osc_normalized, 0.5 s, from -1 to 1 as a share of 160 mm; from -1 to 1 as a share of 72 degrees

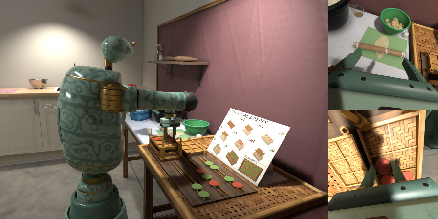R 429 23 126, -1 -1 -100, -100 0 1, 42. L 461 403 204, 77 4 -64, 5 -100 -1, 110. Base. Camera -45 -1102 563, 35 91 -21, 93 -35 3

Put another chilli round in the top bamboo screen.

[0.003, -0.005, -0.007, -0.006, -0.001, 0.001, -0.20, 0.000, 0.000, 0.000, 0.000, 0.000, 0.000, -1.00, 0.000, 0.000, 0.000]
